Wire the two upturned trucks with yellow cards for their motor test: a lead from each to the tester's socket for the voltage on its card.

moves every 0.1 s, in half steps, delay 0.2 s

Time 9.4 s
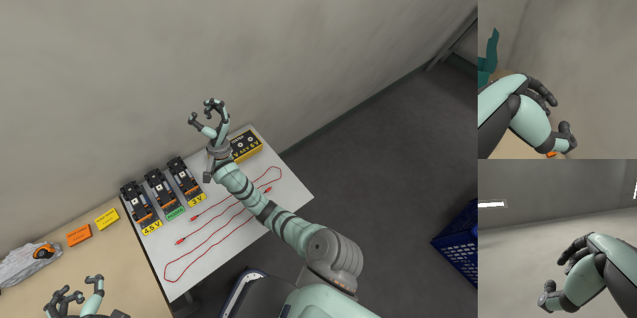C562 R473597333426436520567431529016t514519590i514560591m505537562e530700304 L422624250460529587592507540016t514481590i514441591m505463563e424608159

R443720485469446408500e618500518
R475726492459458409500e610492512
R506722495453472414500e599486508
R530710498452484418500e589482506
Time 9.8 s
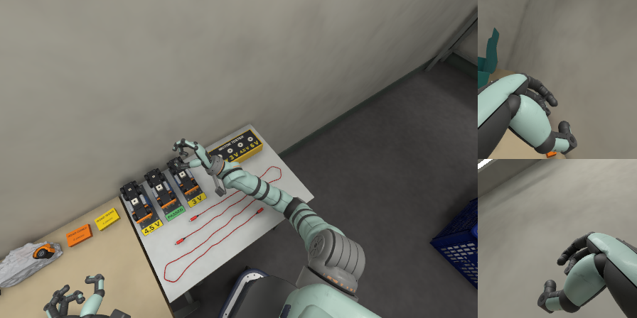C562 R453642326402494479493416554016t514519590i514560591m505537562e557703308 L422624250460529587592507540016t514481590i514441591m505463563e424608159

R548688501454496424500e575478505
R559662502460504434500e564478504
R564634501466508445500e552478503
R560604499473508455500e538482502
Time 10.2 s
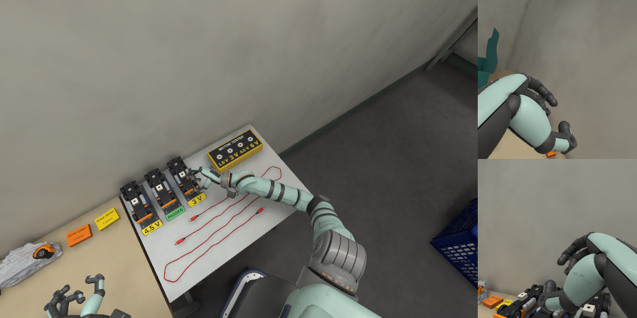C562 R459691325418539459445461573016t514519590i514560591m505537562e577700309 L422624250460529587592507540016t514481590i514441591m505463563e424608159

R548574501482508466500e527484501
R534546500488506476500e515490503
R517520499e505494503
R504504499499500496500
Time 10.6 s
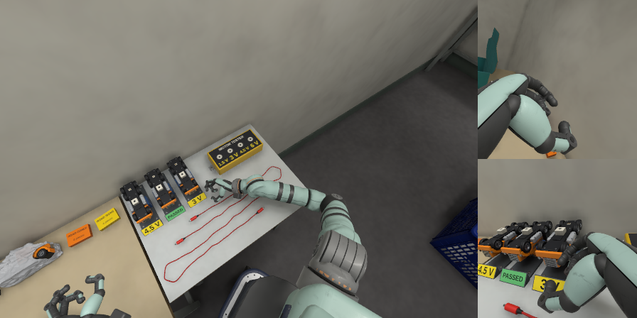C562 R472717326432556453442498582016t514519590i514560591m505537562e587696308 L422624250460529587592507540016t514481590i514441591m505463563e424608159

hold
R500494497
hold
R498498494
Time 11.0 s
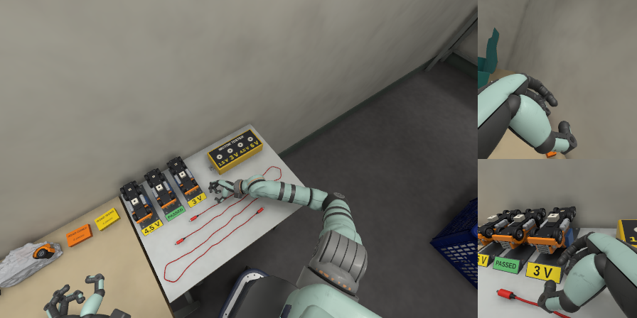C562 R474720326434559452443503582016t514519590i514560591m505537562e588695309 L422624250460529587592507540016t514481590i514441591m505463563e424608159

R490506488502500499500
R479514478503500497500
R467524467506500495500
R459530461505500493500
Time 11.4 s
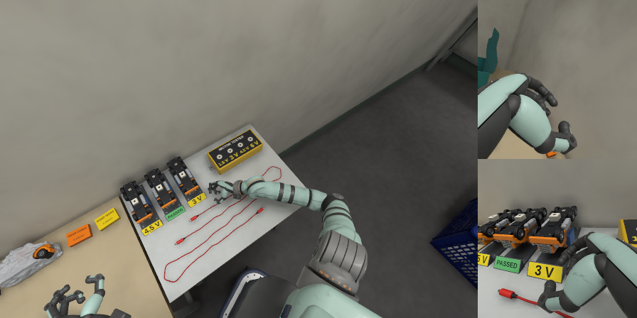C562 R473721325435559453443503582016t514519590i514560591m505537562e587696308 L422624250460529587592507540016t514481590i514441591m505463563e424608159

R459532458505500493500
R461532460505500493500
R462532461505500493500
R464530467505500493500
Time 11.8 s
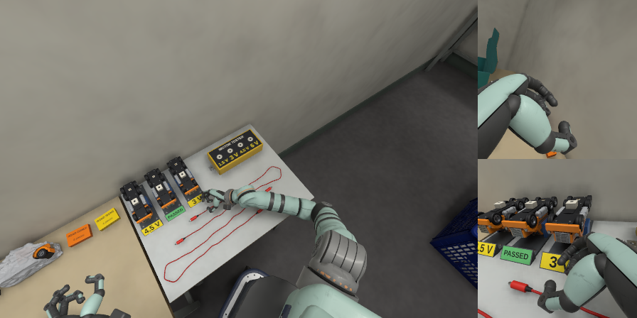C562 R465728317437564455443503582016t514519590i514560591m505537562e578704302 L422624250460529587592507540016t514481590i514441591m505463563e424608159

R470526471
R479518478502500499500
R487512488
R492508494
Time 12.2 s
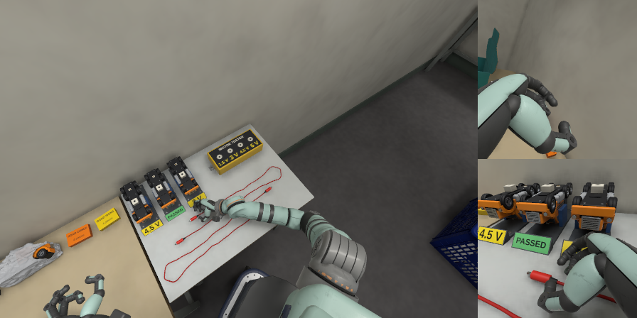C562 R457736310440567456443503582016t514519590i514560591m505537562e569710296 L422624250460529587592507540016t514481590i514441591m505463563e424608159

R497510497
R502510499
hold
hold
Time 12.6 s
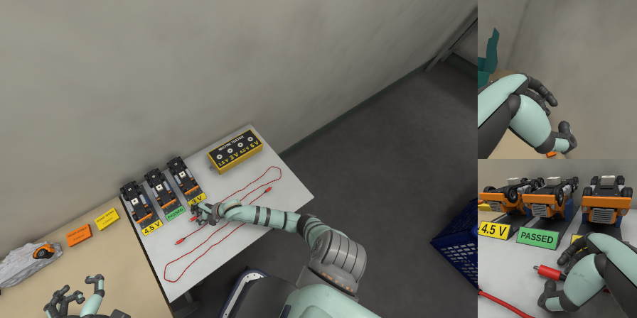C562 R454739308440568457443503582016t514519590i514560591m505537562e567711294 L422624250460529587592507540016t514481590i514441591m505463563e424608159

Ri499500501
hold
Rt500505500i500496501
R502500499
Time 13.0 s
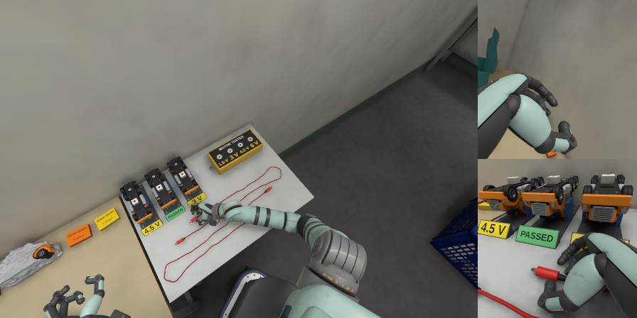C562 R454739308440568457443502582016t514519590i515559591m505537562e567711294 L422624250460529587592507540016t514481590i514441591m505463563e424608159

R502498499i500495500
Ri500495500
Rt500497500i500495500
Ri501495500
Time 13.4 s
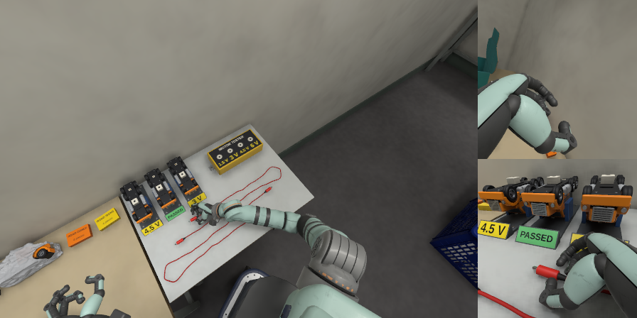C562 R454739309440568457443502582011t514523591i515557592m505537562e567711294 L422624250460529587592507540016t514481590i514441591m505463563e424608159

Ri501495500
Ri501495500
Ri500495500
Ri500495500
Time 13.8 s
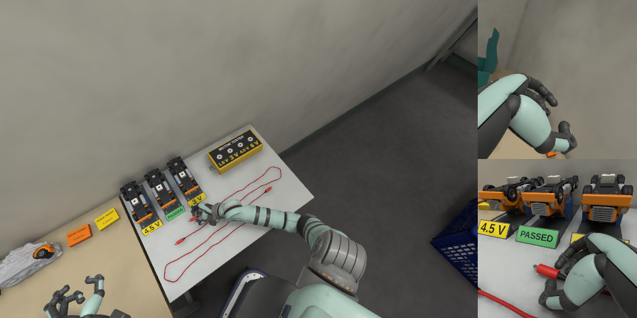C562 R454739308440568457443503582010t514521591i515551592m505536562e567711294 L422624250460529587592507540016t514481590i514441591m505463563e424608159

Ri500495500
Ri501495500
Rt501509497i502493495m500500499
Rt502518492i503486489m501500497
